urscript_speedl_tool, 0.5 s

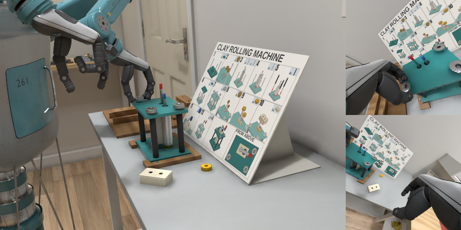R -170 130 661, 0 100 0, 100 0 8, 24, tips 15 19 125, 15 74 125, 6 43 74. L -113 242 994, 0 100 -1, -78 -1 -62, 34, tips 15 -23 124, 24 -72 125, 6 -71 125. Base. Camera 393, -2 29 96, 100 8 0

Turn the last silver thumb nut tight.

speedl(in_tool([0.000, 0.000, 0.000, 0.00, 0.00, 0.00]), a=5) # right
rq_move(189) # right
set_thumb([0.000, 0.000, 0.000]) # right
set_index([0.000, 0.000, 0.000]) # right
set_middle([0.000, 0.000, 0.000]) # right
speedl(in_tool([-0.002, 0.000, 0.000, 0.01, 0.00, -0.24]), a=5) # left
rq_move(171) # left
set_thumb([0.000, -0.002, 0.001]) # left
set_index([0.000, 0.005, 0.000]) # left
set_middle([0.000, 0.005, 0.002]) # left
set_base([0.000, 0.000, 0.000])
